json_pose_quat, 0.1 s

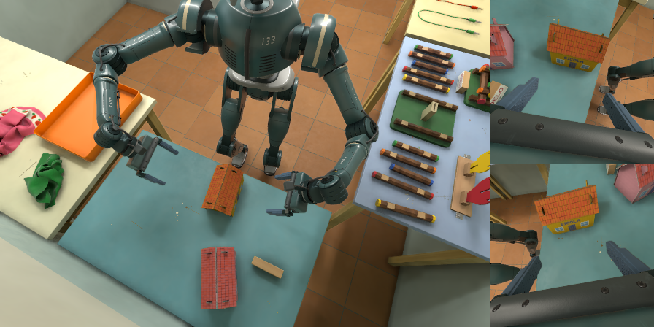R 520 -187 177, -1 66 -75, 100 1 0, 110. L 520 194 180, 1 -67 -74, -100 0 -1, 110. Base. Camera 765 184 945, -39 -14 -91, -27 96 -3
{"right": {"position": [0.520, -0.187, 0.177], "rotation": [0.251, -0.659, -0.664, -0.248], "gripper": 0.110}, "left": {"position": [0.520, 0.194, 0.180], "rotation": [0.250, 0.658, -0.663, 0.256], "gripper": 0.110}, "base": [0.000, 0.000, 0.000]}

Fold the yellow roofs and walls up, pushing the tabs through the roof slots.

{"done": true}
